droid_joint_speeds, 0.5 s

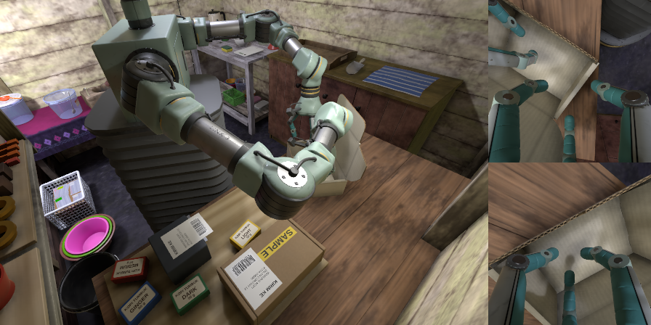R joints 65 47 -76 102 109 -97 54, 477 -215 865, -2 19 -98, 88 47 7, 40, tips 0 -28 147, 24 14 146, -24 14 146. L joints 91 5 -105 83 117 -76 64, 500 -79 915, -1 -19 -98, -84 54 -10, 75, tips 0 46 147, 40 -23 146, -39 -23 147. Torso joints 396. Base. Camera 203 -729 1435, 6 73 -68, 99 -15 -6

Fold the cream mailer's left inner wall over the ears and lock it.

[0.01, -0.06, -0.09, 0.22, -0.29, -0.17, -0.24, 0.63, 0.000, -0.010, 0.000, 0.008, 0.005, 0.000, -0.009, 0.006, 0.000, 0.02, -0.13, -0.01, -0.13, 0.08, -0.08, 0.02, 0.46, 0.000, 0.000, 0.000, 0.000, 0.000, 0.000, 0.000, 0.000, 0.000, 0.000, 0.000, 0.000, 0.000]
